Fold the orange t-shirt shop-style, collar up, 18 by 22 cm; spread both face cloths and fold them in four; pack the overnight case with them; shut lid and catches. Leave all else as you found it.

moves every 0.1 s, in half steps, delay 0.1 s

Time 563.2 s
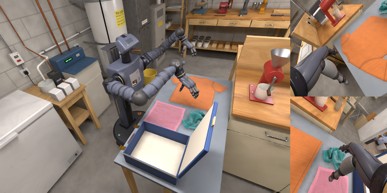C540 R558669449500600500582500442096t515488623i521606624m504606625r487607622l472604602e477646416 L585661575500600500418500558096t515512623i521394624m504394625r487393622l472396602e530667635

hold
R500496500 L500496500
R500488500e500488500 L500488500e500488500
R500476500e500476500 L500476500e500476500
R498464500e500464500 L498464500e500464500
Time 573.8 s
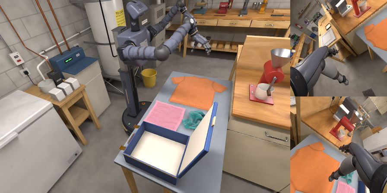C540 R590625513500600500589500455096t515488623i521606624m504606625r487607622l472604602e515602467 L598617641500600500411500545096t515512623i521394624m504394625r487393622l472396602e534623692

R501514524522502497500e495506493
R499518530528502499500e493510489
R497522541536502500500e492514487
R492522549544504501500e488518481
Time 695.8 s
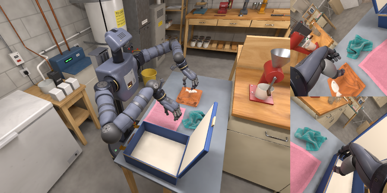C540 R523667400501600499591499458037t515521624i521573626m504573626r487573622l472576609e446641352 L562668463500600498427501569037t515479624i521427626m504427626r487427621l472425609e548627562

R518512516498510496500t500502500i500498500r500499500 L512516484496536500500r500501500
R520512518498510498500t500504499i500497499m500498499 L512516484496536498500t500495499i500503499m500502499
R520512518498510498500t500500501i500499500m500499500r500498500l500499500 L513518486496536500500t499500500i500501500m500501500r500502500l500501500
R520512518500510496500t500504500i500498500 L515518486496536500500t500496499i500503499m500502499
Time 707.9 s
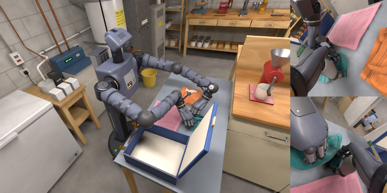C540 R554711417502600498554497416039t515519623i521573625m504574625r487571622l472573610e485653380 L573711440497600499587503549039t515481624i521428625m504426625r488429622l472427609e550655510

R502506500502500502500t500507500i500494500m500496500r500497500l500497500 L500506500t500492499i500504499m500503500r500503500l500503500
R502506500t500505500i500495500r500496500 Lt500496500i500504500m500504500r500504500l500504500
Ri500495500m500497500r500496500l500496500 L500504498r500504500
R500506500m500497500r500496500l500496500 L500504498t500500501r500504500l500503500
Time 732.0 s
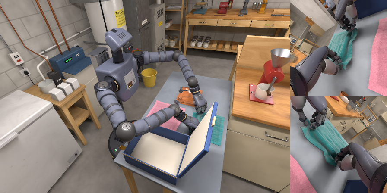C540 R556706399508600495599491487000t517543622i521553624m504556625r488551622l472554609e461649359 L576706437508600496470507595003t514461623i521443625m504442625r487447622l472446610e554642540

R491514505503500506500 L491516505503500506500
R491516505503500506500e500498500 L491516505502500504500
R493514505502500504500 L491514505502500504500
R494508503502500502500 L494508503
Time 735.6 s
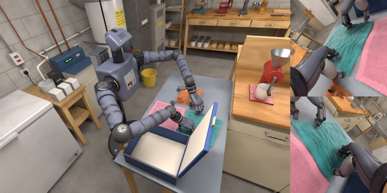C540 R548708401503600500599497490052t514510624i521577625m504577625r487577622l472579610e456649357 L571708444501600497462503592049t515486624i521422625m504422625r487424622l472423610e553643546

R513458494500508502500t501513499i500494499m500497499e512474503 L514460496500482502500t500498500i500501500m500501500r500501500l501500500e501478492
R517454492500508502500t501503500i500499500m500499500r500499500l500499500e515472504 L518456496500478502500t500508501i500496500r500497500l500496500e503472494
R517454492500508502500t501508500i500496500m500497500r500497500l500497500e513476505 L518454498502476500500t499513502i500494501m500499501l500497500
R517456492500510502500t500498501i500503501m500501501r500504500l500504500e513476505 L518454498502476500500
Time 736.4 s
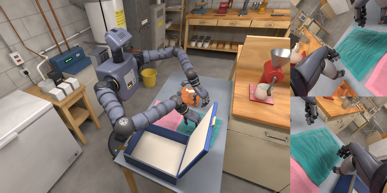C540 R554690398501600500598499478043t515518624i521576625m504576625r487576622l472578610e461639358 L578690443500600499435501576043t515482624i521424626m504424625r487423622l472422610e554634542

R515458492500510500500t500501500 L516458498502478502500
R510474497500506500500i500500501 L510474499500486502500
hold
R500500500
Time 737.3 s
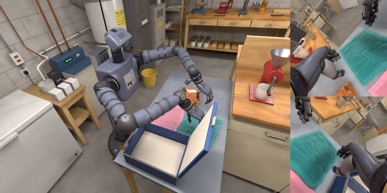C540 R558683395500600500595500470042t515518624i521575626m504575625r487575622l472577610e465636361 L583683440500600500427501568041t515481624i521425626m504425625r487424622l472422610e554631539

R532514478500514498500i500499500m499500500r500499500 L537514470500506500500i500501500l500501500e502508464
R530512478500514498500m500499500 L535514472500506498500m500501500e500508468
R528512479500514498500i500499500r500499500l500499500e520500514 L535512472500506498500i500501500r500501500e500506464
R530514478498514498500t500501500m500499500 L537514472500506498500t500499500
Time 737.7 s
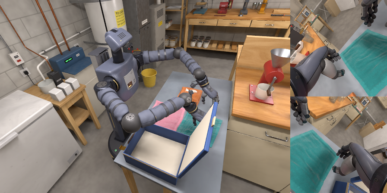C540 R565686391501600500592499460040t515519624i521574626m504575625r487575622l472577610e469638363 L591686434501600500431500572040t515481624i521426626m504426625r487425622l472423610e554633531

R532514478498514498500r500499500 L537514470498506498500i500501500l500501500
R528516479500514500500m500499500 L533516472498506498500m500501500
R524516481500512500500 L531516474500506498500
R520518484500510498500 L526516479
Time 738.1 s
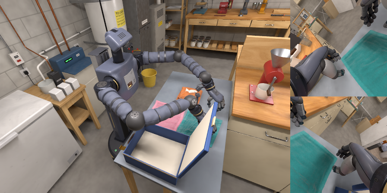C540 R572690386501600500587499451039t515520624i521573626m504574625r487574622l472576610e474639367 L598690428501600499434501575038t515480624i521427626m504427625r487426622l472424610e554636523

R519520486 L522520481500502500500
R515520488500504500500 L519520486
R513522488 L517522488
R511522487498504500500 L517522488
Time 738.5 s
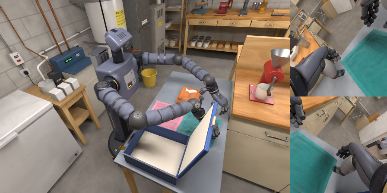C540 R575694383501600500585499447038t515520624i521573626m504573625r487574622l472576610e477641369 L603694424501600500435501576038t515480624i521427626m504427625r487426622l472424610e553639516

R511522489 L517522486
R513522488500504498500 L515524488
R511522489 L515522488
R505514493500502500500 L509514493
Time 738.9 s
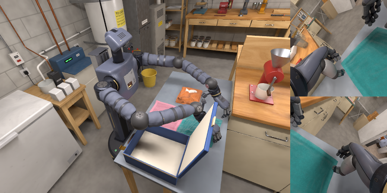C540 R578699380502600499584498445038t515520624i521573626m504573625r487574622l472576610e478644371 L607699422501600499435501576038t515480624i521427626m504427625r487426622l472424610e552643511

hold
hold
R500498502
hold
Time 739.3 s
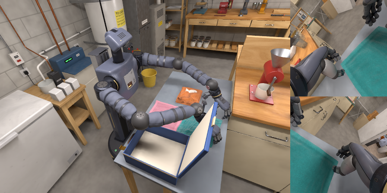C540 R578700380502600499583498445038t515520624i521573626m504573625r487574622l472576610e479645372 L607700421501600499435501576038t515480624i521427626m504427625r487426622l472424610e551644509

hold
hold
R502498500
hold
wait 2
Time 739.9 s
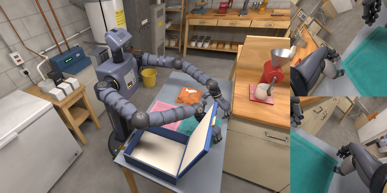C540 R579700380502600499583498445038t515520624i521573626m504573625r487574622l472576610e479645372 L607700421501600499435501576038t515480624i521427626m504427625r487426622l472424610e551644509

R498508500 L500508498
R496516502i500499500l500499500 L498516498500498500500r500501500
R496522502500502500500t500501500 L498522496
R496522500e500504500 L498520496498498500500
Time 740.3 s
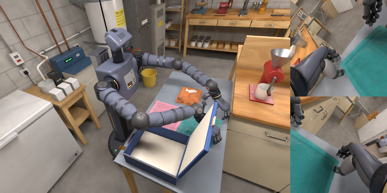C540 R578702380502600499583498445038t515520624i521573626m504573625r487574622l472576610e479646372 L607702421501600499435501576038t515480624i521427626m504427625r487426622l472424610e551645508

R496522500 L498520498498498500500
R498518500 L498520498500496500500t500499500l501501500
R498520502500502500500m500499500 L498520496
R498520502 L498520496500498500500e496502496
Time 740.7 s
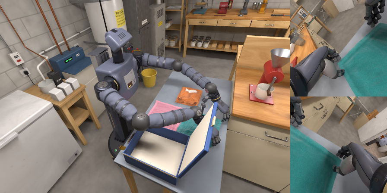C540 R578707380502600499583498444037t515521624i521572626m504573625r487574622l472575610e479647372 L607707420501600499433502574037t515479624i521427626m504427625r487427622l472425610e550648508

R498518500 L498518500
R498514500 L500512500
R498510500 L500512500
R500510500 L500510500
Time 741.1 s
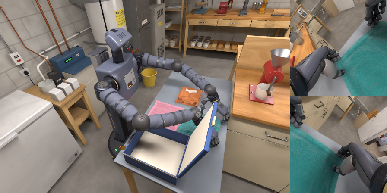C540 R578710381502600499582498443037t515521624i521572626m504572625r487574622l472575610e479649373 L607710420501600499433502574037t515479624i521427626m504427625r487427622l473425610e550649507

R500510500 L500510500
R500510500i500499500r500497500l501497500 L500510500i500501500r500503500l500503500
R500508500t500505499i500496499m500499500r500493500l501493500 L498510502t500495499i500503499m500502499r500506500l500506500
R498508502t500509499i500494499m500498500 Lt500491498i500506499m500503499
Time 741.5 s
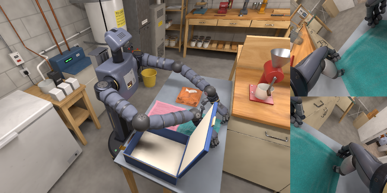C540 R577711381502600499582498443036t515521624i521572626m504572625r487572622l472574610e479650373 L607711420501600498432502574036t515479624i521428626m504427625r487428622l473427610e550650506

Rt500512498i500493499m500497500 Lt501489498i500506499
Rt501510498r500498500l500498500 L500508502500500500500m500502500
R498506500t501508498i500495499m500497499r500497500l500497500 Lt501493499i500504499m500502500r500502500l500502500
Ri500496499m500497499r500497500l500497500 L498506502m500502500
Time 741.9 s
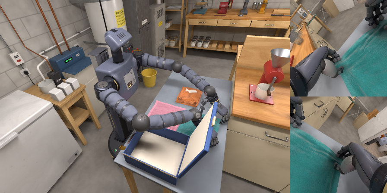C540 R577712381502600499582498443021t516532622i521565625m504570625r487566622l473568610e479650373 L606712420502600498433502574022t516469622i521433625m504430624r487433622l473431610e550650507

R498506500t500503500m500497500r500497500l500497500 Lt500497500i500504500m500503500r500503500l500503500
R498504500500500500500t500502500i500498500 L498506504500500500500t500497500i500503500
R496504500t500502500i500498500m500498500r500498500l500498500 Li500503500m500502500r500502500l500502500
Rt500503500i500497500m500498500r500498500l500498500 Lt500497499i500504499m500502500r500503500l500503500
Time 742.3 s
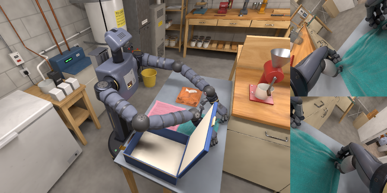C540 R577712381502600499582497443014t516535622i521563624m504566624r487563622l473565610e479650372 L606712420502600498433503574015t516465622i521436624m504434624r487436622l473434610e550650508

R498506500m500498500r500498500 L500506502t500497499m500502500
R498504500i500497499m500498500r500498500l500498500 L498506504m500502500
R496504502t500503499i500496499m500497500r500498500l500498500 Lr500501500
R496506502500500500500r500498500 L498506504500500500500t500498500i500503500l500501500
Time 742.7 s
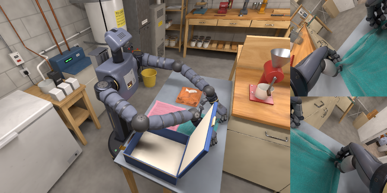C540 R576712381502600499582497443011t516537622i521561624m504564624r487561622l473563610e479650372 L606712421502600498433503574012t516463621i521437624m504436624r487438622l473436610e550650508

Rl500498500 Lr500501500
R498504500t500502500r500499500 L498504504t500498500m500501501
R498504500 Lt500497500i500504499m500502500r500502500l500501500
R496504500t500502500i500497500m500498500r500499500 L498506504
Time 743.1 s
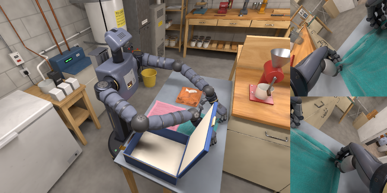C540 R576712382503600498582497444008t516538622i521559624m504563624r488559622l472560610e478650372 L605712421502600497433503574011t516463622i521437625m504436624r487439622l472437610e551650509

R496504502t500503500l500499500 Li500505499m500502500l500502500
Rr500498500 L498506504t500497499m500502500r500501500
R498506502498500500500t500503499i499496499m500497500l500498500 L498506504500500500500i500504499r500501500l500502500
Rt500504499r500498500 Lr500502500
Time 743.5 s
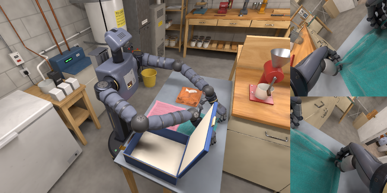C540 R576712382503600498582496443006t516539622i521558625m504562625r488557622l472559610e478650372 L605712421502600497433504574006t516460622i521440624m504439624r487441622l472439610e551649510

Ri500495499m500497500r500498500l500498500 Lm500501500
R498506500
Rt500504499i500495499m500497499 Lt500498500
R498506500t500505499m500497499r500499500l500499500
hold
Ri500495498m500497499r500499500l500499500 Lt500498499i499504499m500501500l500501500
Rt500506498i500494498r500499500l500498500 Lt500497499r500501500
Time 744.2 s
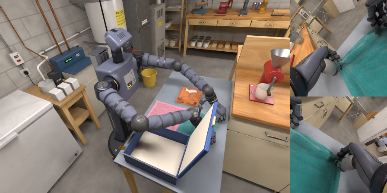C540 R576712382503600497582496444004t516540623i521557625m504559624r488554622l472556610e478650371 L605712421502600497433504574005t516460622i521441624m504439624r487443622l472441610e551649511

Rr500499500
R498506500m500497500 Lm500501500
Rr500499500
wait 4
R498502500 L500502502
R498498500 L500498502
R498496500 L500494502
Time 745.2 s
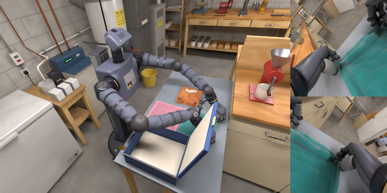C540 R575711382503600498582496444003t517540623i521557625m504558625r488553622l472555610e478650371 L605712421502600497433504574005t516460622i520441624m504440624r488444622l472441610e551649511

R498492500i499494499m500498499 L498490502500500498500m500502500l500501500
R498488500r500499500 L498488504
R498488502t500506498l500499500 L498486504
R496486502500500498500t500507498i500494498 L496486504i500504500
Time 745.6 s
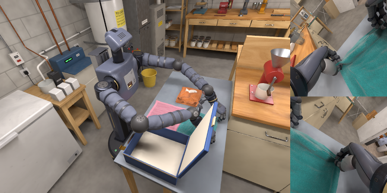C540 R575710382503600498582496443002t516540623i521556625m504557625r488553622l472555610e477649371 L604710422503600497433504574004t516460622i520441624m504440624r488444622l472442610e551648512

R494486503m500498500 L494484503
R490482503500500498500 L493480505500500496500t500496499r500501500
R489480507498498498500r500499500e489484489 L489476507497498494500t500495499i500505499m500502500l500501500
R487476510498498496500t500508498i499493498m500498499l500499500e491482489 L485476510498498496500r500502500
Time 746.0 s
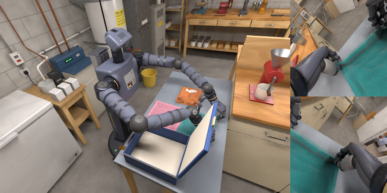C540 R574707383504600498582495444001t516540623i522556625m504556625r488552622l472554610e476648370 L603707422504600497433505574004t516461622i521442625m504441624r488444622l472442610e552646514

R487474510498498496500 L483474510498500496500t500494498e505478528
R485474510498498496500r500499500 L485472510497500494500i500505498m500502499r500502500l500502500e505474526
R485474510t500508497i499492497m500497499r500499500l501499500 L485472510497500494500i500506498
R485476510498498498500t500509497 L483474512498500496500m500502499
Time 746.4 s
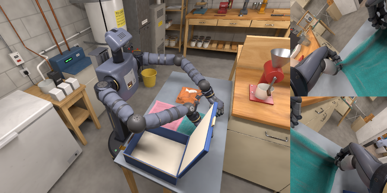C540 R571702385507600496583492445001t516540624i521556626m504556625r488551622l472553610e474644367 L600701424508600495432509573004t516460623i521442625m504442625r488446622l472443610e554642520

R483478512498498496500r500499500 L481478512498500496500t500494498
R481480512498498496500 L480480514497500494500
R479484512498498496500 L478482515497500494500
R478488515498498496500 L476486517497498494500
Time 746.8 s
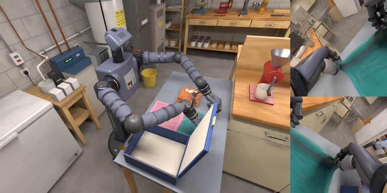C540 R568697387510599494584489446000t516541623i521556626m503556625r488550622l473552610e471642365 L597696427512599493433514573003t517460623i521442625m504442624r488447622l472445610e554639526

R476490517497496494500 L474488517495498493500
R476490515 L474490517495500493500
R476490517498498496500 L474492517497500494500
R478492517497498494500 L474492517497500494500
